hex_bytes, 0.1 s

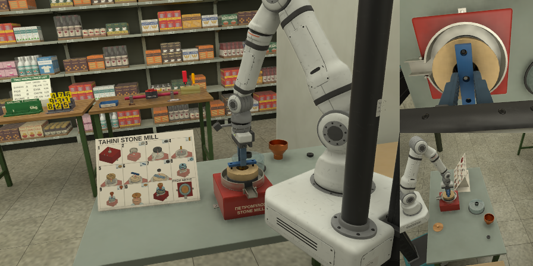R 121 470 1028, -1 100 0, -15 0 99, 22. Base. Camera 648, -3 32 95, 100 8 0

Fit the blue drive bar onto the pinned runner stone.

8037F8820800800800FFF800800800
